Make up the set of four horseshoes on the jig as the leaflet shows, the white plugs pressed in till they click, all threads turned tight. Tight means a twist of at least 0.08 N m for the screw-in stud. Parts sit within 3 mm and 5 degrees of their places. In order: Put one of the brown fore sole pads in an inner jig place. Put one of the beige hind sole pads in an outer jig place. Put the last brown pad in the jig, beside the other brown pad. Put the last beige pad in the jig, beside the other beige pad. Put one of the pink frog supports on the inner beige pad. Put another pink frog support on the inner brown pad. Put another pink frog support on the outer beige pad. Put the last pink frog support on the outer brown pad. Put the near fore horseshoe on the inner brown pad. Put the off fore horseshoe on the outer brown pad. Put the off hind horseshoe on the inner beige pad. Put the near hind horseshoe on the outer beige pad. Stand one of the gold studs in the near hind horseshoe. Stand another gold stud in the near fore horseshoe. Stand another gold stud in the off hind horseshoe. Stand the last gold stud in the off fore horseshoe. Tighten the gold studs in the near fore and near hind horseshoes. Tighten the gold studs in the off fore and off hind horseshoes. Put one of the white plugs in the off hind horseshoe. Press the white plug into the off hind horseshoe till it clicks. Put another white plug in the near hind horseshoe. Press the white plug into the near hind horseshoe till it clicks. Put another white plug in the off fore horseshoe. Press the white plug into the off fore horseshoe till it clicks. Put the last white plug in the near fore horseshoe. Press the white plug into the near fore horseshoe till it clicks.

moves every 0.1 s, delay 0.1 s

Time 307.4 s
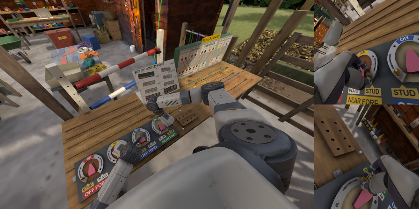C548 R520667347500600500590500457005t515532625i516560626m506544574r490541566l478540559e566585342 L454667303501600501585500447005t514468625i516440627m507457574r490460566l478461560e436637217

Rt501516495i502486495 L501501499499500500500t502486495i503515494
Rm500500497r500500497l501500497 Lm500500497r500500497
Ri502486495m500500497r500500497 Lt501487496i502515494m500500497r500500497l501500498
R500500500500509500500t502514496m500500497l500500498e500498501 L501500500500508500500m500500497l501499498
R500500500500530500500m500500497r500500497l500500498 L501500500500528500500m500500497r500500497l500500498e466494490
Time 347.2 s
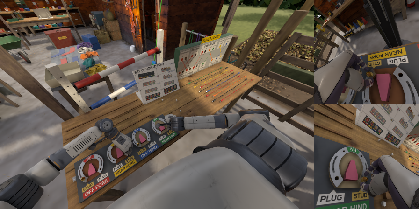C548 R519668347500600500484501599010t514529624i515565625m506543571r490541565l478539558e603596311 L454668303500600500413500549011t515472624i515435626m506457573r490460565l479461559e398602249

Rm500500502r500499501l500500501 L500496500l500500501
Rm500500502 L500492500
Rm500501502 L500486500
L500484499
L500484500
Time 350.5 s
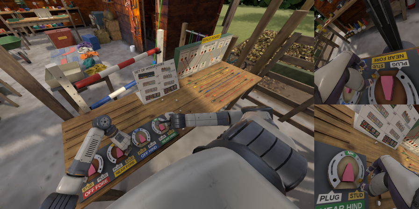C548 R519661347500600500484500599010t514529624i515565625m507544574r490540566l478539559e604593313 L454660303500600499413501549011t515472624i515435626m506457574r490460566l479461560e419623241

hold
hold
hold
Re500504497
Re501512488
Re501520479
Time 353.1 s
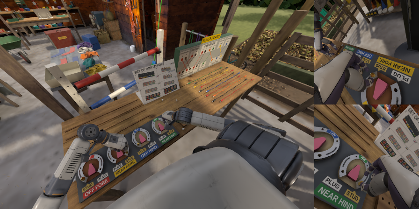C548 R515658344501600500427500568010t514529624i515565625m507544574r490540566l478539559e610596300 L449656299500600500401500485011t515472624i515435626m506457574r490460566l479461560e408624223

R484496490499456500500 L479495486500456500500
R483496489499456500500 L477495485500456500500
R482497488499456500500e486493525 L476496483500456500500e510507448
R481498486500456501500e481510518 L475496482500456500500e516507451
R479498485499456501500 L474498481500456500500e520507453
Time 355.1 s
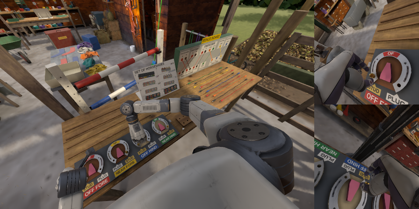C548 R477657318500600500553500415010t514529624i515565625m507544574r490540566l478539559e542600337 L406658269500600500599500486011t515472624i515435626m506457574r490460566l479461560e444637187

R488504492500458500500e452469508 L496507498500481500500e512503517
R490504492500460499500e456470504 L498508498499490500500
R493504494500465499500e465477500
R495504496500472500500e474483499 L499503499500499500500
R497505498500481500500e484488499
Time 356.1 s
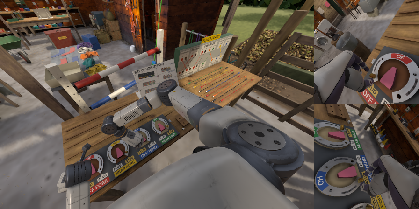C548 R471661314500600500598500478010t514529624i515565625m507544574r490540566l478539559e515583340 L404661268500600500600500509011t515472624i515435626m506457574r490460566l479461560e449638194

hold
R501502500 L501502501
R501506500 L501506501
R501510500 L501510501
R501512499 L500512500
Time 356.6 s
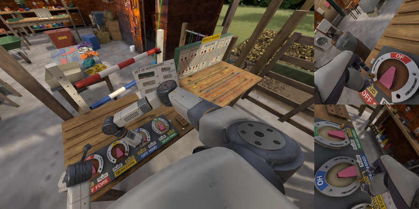C548 R471662314500600500598500478010t514529624i515565625m507544574r490540566l478539559e515583340 L404662269500600500600500509011t515472624i515435626m506457574r490460566l479461560e449638194

R500512499 L500511500
R500510500 L500510500
R500506500 L500506500
R500503500
hold
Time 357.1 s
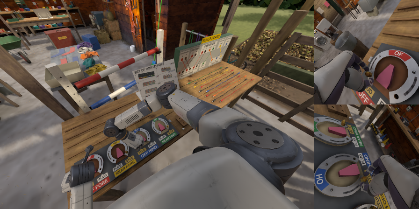C548 R471667314500600500598500479010t514529624i515565625m507544574r490540566l478539559e514586339 L404667269500600500600500509011t515472624i515435626m506457574r490460566l479461560e450638192

hold
Rt500504500i500495500 Lt500495500i501507500
hold
Ri500495500 Li501507499
Rt501503500i501495500 Lt500496500i500502499
Rt500499500i500498499 Lt500498499i500506498
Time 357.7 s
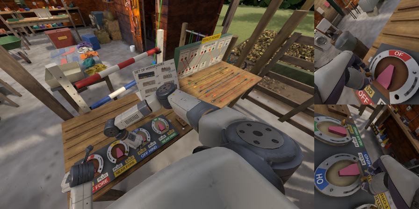C548 R471667314500600500598500479005t515532624i515561626m507544574r490540566l478539559e514586339 L404667269500600500600500509005t515468625i516439626m506457574r490460566l479461560e450638192

Rt501505499i501493498m500500499l501500500 Lt500492498i501511497m500500498r500499498l500500499
Rt501510497i502489496m500500497r500500497l501500497 Lt501488496i503517495m500500497r500500497l500500497
Rt502514495i503486495 Lt501486495i503517494m500500497l501500497
Rm500500497r500500497 Lm500500497r500500497
Rt502514496m500500497r500500497l501501498 L501500500m500500497r500500497l501499498
Rm500500497r500500497l501501498 Lm500500497l500500498
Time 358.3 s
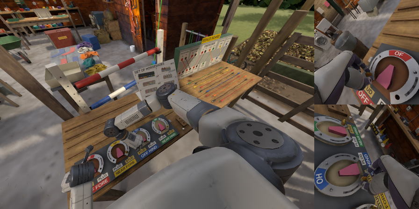C548 R471667314500600500598500479003t515533624i517558625m507544571r490540563l479539556e514586339 L404667269500600500600500509003t515467624i516442626m506456571r490460563l479461557e450638192

Rm500500497l500501498 Lt501486496i502515495m500500497r500500497l500500498
Rt502513496m500500497r500500497l500500498 L501500500500501500500m500500497l500500498
hold
Rm500500497r500501497l500501498 Lm500500497r500499498l500499498
hold
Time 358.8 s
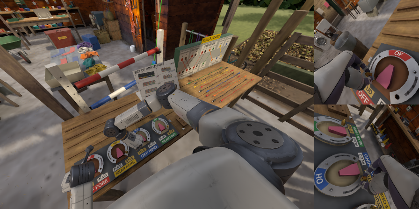C548 R471667314500600500598500479003t515533624i517559625m507544566r491540559l479540553e514586339 L404667269500600500600500508003t515466624i516441626m506456566r491460559l479460554e450638192

Rm500500497l500501498
R501500500500512501500m500501498r499501499 L500500499500512500500i503516494m500499498r499499498l500499498
R501500500500534501500 L500500499500534500500e471491462
R501500500499552500500 L500500499500552500500
R500500500499560500500r500502499e538508508 L501500499500560500500r500498499e437471441
R500500500500562500500 L501500499500562500500
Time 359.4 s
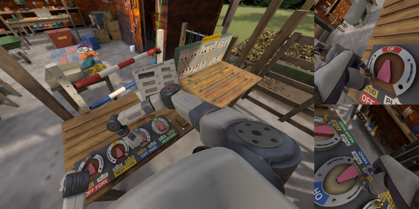C548 R471667313500600500584500445003t515533624i517558625m507545563r490541557l478541551e520588340 L404667269500600500596500472003t515467624i516442626m506455563r490458556l478458551e441635181

R500499501500563500500 L501500499500563500500
R500499501500562500500 L501500499500562499500
R501500501500562501500e557503502 L501500499500562499500
R501499500500559501500 L501500499501559499500
R501499500500554501500 L500500498501553499500t504486496
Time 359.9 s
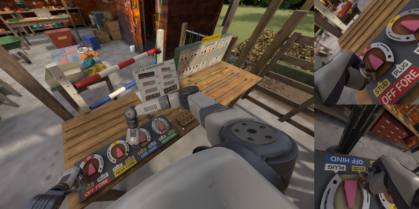C548 R471667314501600501486501401003t515533624i517559625m507545563r490543556l478541551e549591342 L405667269499600499516499401003t513466624i516441626m506455563r490457556l478458551e397606164

R500499500500550501500t504513496i501487496 L499500499500549499500
R500499500500549501500e538496496 L499500499500548499500e461464528
R501500499500548501500e537503490 L499500499500548499500
R500500498500549501500e538520478 L498500499500549499500
R500499497500550501500e539539463 L500499499501551499500
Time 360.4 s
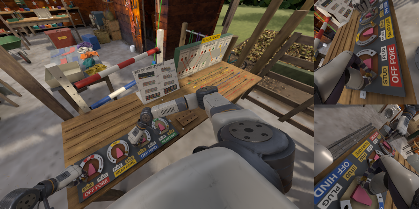C548 R471667314501600501423501437003t516533624i516559626m507545563r490543556l478541551e564591340 L404667268499600499445499416003t514466624i516442626m506455563r490457556l478458551e381592173

R500499498500552501500e533548454 L500499499501552499500
R501500498500554501500 L500500500500553500500
R501500499501556501500 L500500500500555500500
R500499499501558501500 L500500500500557500500e498509550
R500499499501560500500 L500500500500559500500
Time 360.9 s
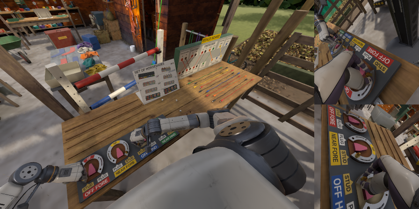C548 R471667314501600500402501517003t516534624i516559626m507545563r490543556l478541551e577611321 L404667268500600500401500488003t515467624i516442626m506455563r490457556l478458551e380599191

R500499499500562500500 L500500500500561501500t504486495i502514495
R500499499501563500500t501511497i501489496 L500499500500562501500t503487496i501512496
R500499499501562500500t500505499i500495499e452537444 L501499501500561501500t501495499i501505499e499492544
R500499499501560500500t500499500i500501500 L500500501500560501500t498500500i500499500e493477543
R500499499501544500500t500498500i500503500 L500500500499543501500t498503500i500498500e492476532
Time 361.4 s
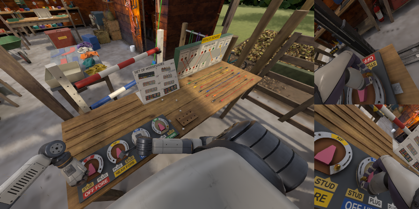C548 R471667314500600499462501592004t517533624i516559626m507545563r490543556l478541551e563632294 L404667268501600501437500577004t517467625i516441626m506455563r490457556l478458551e380599213

R500499499501523499500t500496500i500505500 L499500500499522501500t499504500i500496500
L500500500t499506499i499494499m500502503r500502504l500501503
R500500500 L500500500500500500500t499503499i499495499m500503505
Ri500502500m500498503r500498504l500500503 L501500500t499501500m500500506r500502507l501502506
R500500500500491500500t499500500m500499503r500499504l500499503 L500500500500491500500t500499500i499500500m500500504l500501504
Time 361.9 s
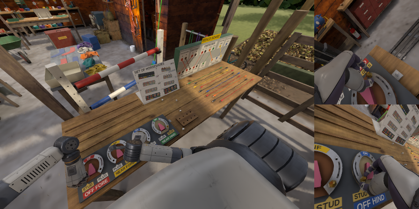C548 R471667314500600500500500600010t516529624i516564626m507545563r490543556l478541551e553636285 L404667268500600500471500596012t515473624i515435625m507457566r490459558l478459553e378593222

R499500500500470500500i499501500m500499507r500498507l501498506 L500500500500471500500i500501500r500500503l500500503
R500500501500451500500t499500500m500500504l500499504e546478541 L500501500500451500500t500499500i500501500m500500502r500500502l500500502
R500500501500441500500r500500504l500500503 L500500500500440500500m500500502r500500502
R501499500499439500500m500500502r500500502l500500502 L500500500501438500500m500500502
R500500499499438500500r500500502 L500500500501438500500m500500502r500500502l501500501e494494452
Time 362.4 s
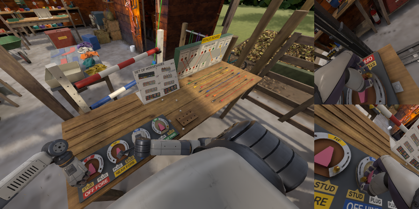C548 R471667314501600501441500581011t515528624i515566626m507544569r490541564l478540557e570626303 L404667268500600499420500559011t515472624i515434625m507457571r490459564l478460558e376594209

R500499499499438501500 L499500499501438500500m500500502
R500500499499439501500m499500502l500500501 L500500500501439499500m500500502
R500499500499441501500m499500502r500500501 L500499500501442499500m500500502l500501501
R500499502499445501500m500500502 L500499500501446500500m499499502
R499498502499448501500m500500502e479458543 L500499500501448500500
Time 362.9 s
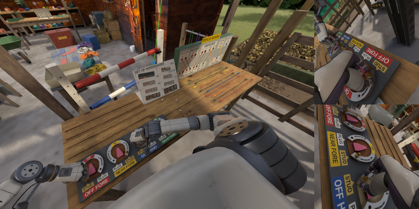C548 R471667313501600501400501503011t515528624i515566626m506543572r490541565l478540559e576609323 L404667268500600499404500473011t515472624i515434625m507457573r490459566l479461559e375591190

R499499501499453500500m500500502e472462538 L500500500501452500500
R500499501499457500500e469470529 L500500500501457500500
R500499501499460500500 L501500500501460500500e506496479
R499499500499460500500 L502499500501461500500e513509478
R499500499499460500500 L502499500500461500500e521523475
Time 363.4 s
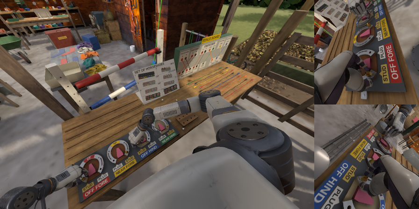C548 R471667314500600501426501433010t515528624i515566626m506543574r490541566l478540559e564594339 L404667268500600499450499413011t515472624i515434625m506457574r490459566l479461560e377585176

R500500500500460500500 L501500500500460500500
R500500500500457500500 L500501500500456500500
R500500500500450500500e453498504 L499500501501449500500
R499500500500444500500 L499500501501443501500
R499500501500440500500 L498500501500440501500
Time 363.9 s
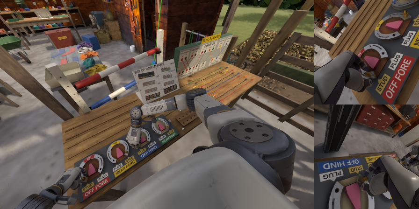C548 R471667314499600500488500401010t515528624i515566626m506543574r490541566l478540559e547594341 L405667268501600500518499402011t515472624i515434625m506457574r490459566l479461560e389599166

R499500500501438499500e445494496 L499500500499438501500
R500500500501439499500 L499499500499438501500
R500500501501439500500t500505500i501493500e454487495 L501500501499437500500t500496500i500505500
R500501501501439500500 L502501501499438500500
R499500501501449499500t500505500i501492499 L502500502499449500500t500496500i500505500
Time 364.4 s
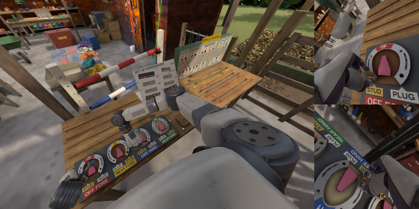C548 R471667314499600499578500437009t515529624i515564626m506543574r490541566l478540559e523590340 L404667268500600501593500464010t515471624i515435625m506457574r490459566l479461560e419627176

R499500500500469499500t499505500 L503500501499470501500t500501500i500505500
R499500500t500504499i501493498 Li500505500
Rt501509497i502488496m500500497r500500497l501500498 Lt500499500i500501500
Rt501513495i503483494 Lt501493499i501506498m500500499r500500499l500499499
Rm500500497r500500497l501501497 Lt501488497i502511496m501500497r500500497l501500497
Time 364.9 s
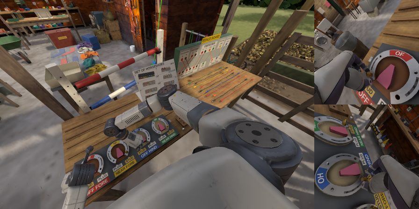C548 R471667314500600499598500479002t516533624i516559626m506543573r490541565l479540558e515588338 L404667268499600500600501510006t515469624i515440626m506456574r490459566l479461560e432635189

R501500500500506500500t500514495m500500497r500500497 L501500501500505499500t501486496i502514495l501500497
R501500500500525500500m500500497r500500497l500500498 L500500501500525499500m500500497r500500497l501499497
R501500500500546500500m500500497r500500497l500500498 L500500501500546500500t501487496i503515495m500500497r500500497l501500497e457475458
R500500500500558500500 L500500500500558500500m500500497l500500498
R500500500500561500500t503515496i501486495m500500497r500501497l500501498e542508507 L501500500500561500500m500500497r500500497l500500498
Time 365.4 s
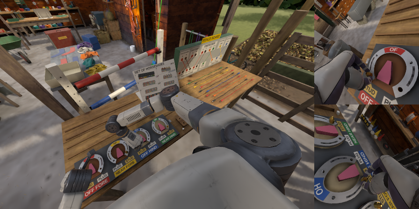C548 R471667314500600500588500452002t514533624i517557625m506543569r490541561l479540555e520590339 L404667268500600500598500480002t515466624i516442625m506456571r490459562l479460556e424631181

R500500500500561500500 L501500501500561499500m500500497r500500497l500500498
R501500501500562501500 L502500501500562499500e434436476
R501500501500562501500t504515495m500500497r499501498l500501498 L502500500500562499500t502487496m500500497r500499497l500499498
R501500501500560501500e556502500 L502500500501560499500
R501500501500552501500 L502500500501551498500t504487496m500500497
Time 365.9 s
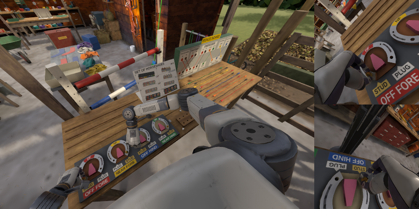C548 R471667314500600500494500400002t514534624i516558626m506544565r490542557l478542552e548594341 L404667269499600499524499403002t514465624i517441626m507456566r491459558l479460552e389599167

R501500501500545501500m500501499r500501499 L501500499501544498500
R501499500500540501500 L501500499500540499500m500499498r499499499l500499499
R501499500501539501500 L501500499500539500500
R501500500501538500500 L501500500500539500500
R500500500500538500500e528511485 L502500500499539499500
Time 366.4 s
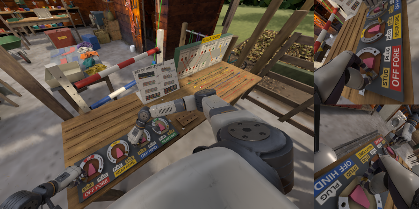C548 R471667314500600500433500425002t516534624i516558626m506545563r490543556l478542551e562594339 L404667269499600500460500408002t514465624i517441626m507455563r490458556l478459551e379587173

R500500499500542501500e531527472 L502500500499543499500
R500500499501546501500e532543457 L503500500500547499500
R501500499501551500500e526547451 L502500500500552499500
R501500500500555500500 L502500500500556500500
R500500500500559500500 L501500500500559500500
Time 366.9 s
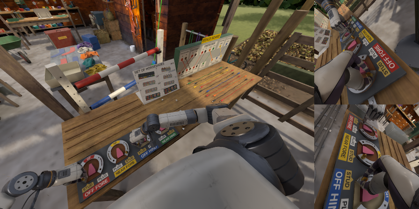C548 R471667314501600500400501497002t516534624i516558626m506545563r490543556l478542551e577611320 L404667269500600500406500467003t515466624i517442626m507455563r490458556l478459551e377593190

R500500500501561500500 L501500500500560500500t504486496r500499500e500509552
R500499500501562500500 L501500500499561500500
R500499499501562500500 L500500500499561501500e501499551
R500500499501562499500t501509497i502491497 L500500500499561501500t502491497i501508497
R500500499501562499500t500502500i500499500e445531444 L500500500500561501500t499498500i500501500
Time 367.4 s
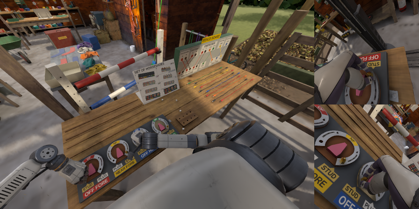C548 R471667314499600499436500577002t516534624i516558626m506545563r490543556l478542551e570628298 L404667269501600500416500554003t517467624i517442626m507455563r490457556l478459551e377596209

R500499498500553499500t500498500i500502500 L500500500500552500500t499502500i500498500e502493532
R499499498500532499500t500497500i499504500 L500499501500532500500t499504500i500497500
Rt500494499i499507499m500500502r500499501l500499501 Lt498506499i499494499m500500502r500501501l500501501
R500500499t500496500i499506499m500499505r500497503l500500503 Lt499505500i499494499m500499504r500501502l501502503
R500500499t499498500m500499504r500498506l500499504 L500500500t499502500i498496499m500501507r500502506l501502505
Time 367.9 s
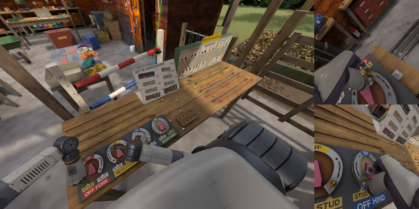C548 R471667314500600500501500600008t516530624i515562626m506545564r490543556l478542551e553637280 L404667269500600500470500595009t516470624i517438626m507455563r490457556l478459551e378593222

R500500499500498500500i500501500m500499507l501497504 L500500500500498500500i499499500m500501504r500500505
R499500500500481500500i500499500r500500503l501498505 L500501499500481500500t500499500m500503505r500501503
R499500500500459500500m500500505r500500502l501499503e539486533 L500501500500459500500m500501504r500500502l500500502
R500500501500444500500r500500502 L500500500500444500500r500500502
R501500500500439500500m500500502r500500502l500500502 L500499500500440500500r500500502l500500502
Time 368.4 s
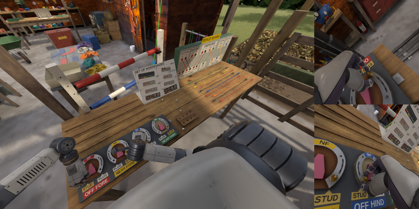C548 R471667314501600500468500595011t515528624i515566625m507543572r490540563l479539558e564633290 L404667269500600500440500580012t515472624i515434625m507457572r490459562l479461557e377594215

R500499500500438500500r500500502e543459561 L500500499500438500500m500499502r500500502e494496455
R500499499499437500500r500500502 L499500499500438500500r500500502l500500502
R500499499499439500500 L499500500501440499500
R500500500499440501500r500500501 L499500500501441499500r500501501
R500499501499443501500 L500500499501443500500r500501501
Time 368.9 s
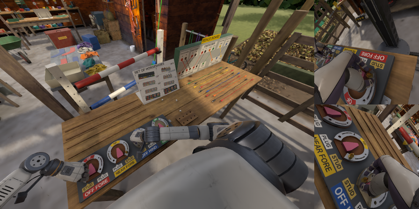C548 R471667314502600501405501532011t515528624i515566625m507543574r490540565l478539560e576617313 L404667269500600499400500502012t515472624i515434625m507456574r490459565l478461559e376593198

R500498501499446501500 L500499499501446500500
R500498500498449501500e476461542 L500500500501449500500e500481466
R499499501498454501500e471466536 L500500500501454500500
R499500502499458500500 L501500500501459500500e504492477
R499500501500460500500 L502499500501460500500e512507476
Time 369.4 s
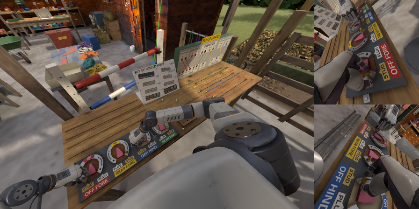C548 R471667314500600501419500442011t515528624i515566625m507543574r490540566l478539560e566597336 L404667269500600499441499420012t515472624i515434625m507456574r490460566l478461559e376585177

R500499499500460500500 L502499500501460500500e520520474
R500499500500459500500 L501499499500459500500
R500500499499457500500 L500500499500457500500e529533480
R500501500500450499500 L500500501500450500500
R499500500500443499500 L499501501500443500500
